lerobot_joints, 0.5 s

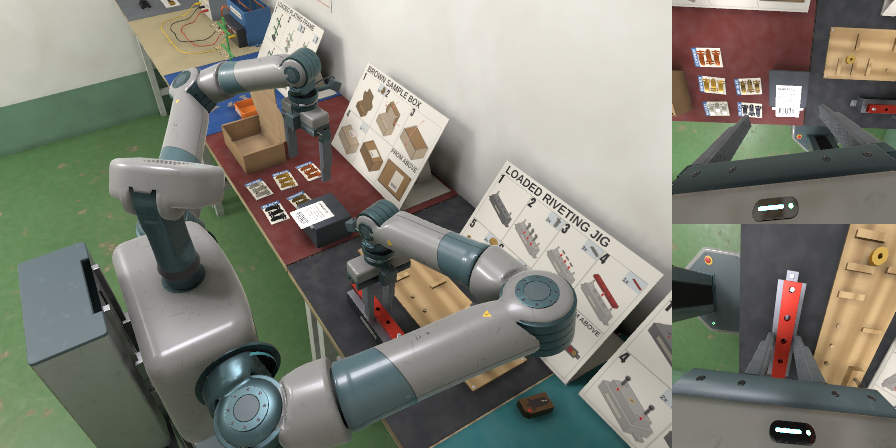R joints 103 17 -97 125 -81 82 16, 422 -8 894, 0 -1 -100, 100 -1 0, 36. L joints 114 66 -84 120 113 -109 68, 451 366 1053, -1 0 -100, 17 -98 0, 128. Torso joints 596. Base. Camera 28 -600 1804, 33 66 -68, 87 -49 -4
{"right_j1.pos": 103.1, "right_j2.pos": 17.4, "right_j3.pos": -96.5, "right_j4.pos": 124.5, "right_j5.pos": -80.8, "right_j6.pos": 81.5, "right_j7.pos": 16.2, "right_grip.pos": 28, "left_j1.pos": 113.8, "left_j2.pos": 65.7, "left_j3.pos": -84.4, "left_j4.pos": 119.9, "left_j5.pos": 113.0, "left_j6.pos": -108.5, "left_j7.pos": 68.5, "left_grip.pos": 100, "t1.pos": 595.7, "forward.pos": 0.0, "left.pos": 0.0, "turn_left.pos": 0.0}

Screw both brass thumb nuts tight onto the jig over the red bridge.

{"right_j1.pos": 103.2, "right_j2.pos": 28.6, "right_j3.pos": -95.9, "right_j4.pos": 123.3, "right_j5.pos": -80.0, "right_j6.pos": 84.4, "right_j7.pos": -3.4, "right_grip.pos": 28, "left_j1.pos": 103.7, "left_j2.pos": 50.2, "left_j3.pos": -90.5, "left_j4.pos": 118.5, "left_j5.pos": 102.5, "left_j6.pos": -94.4, "left_j7.pos": 80.8, "left_grip.pos": 27, "t1.pos": 595.7, "forward.pos": 0.0, "left.pos": 0.1, "turn_left.pos": 0.0}
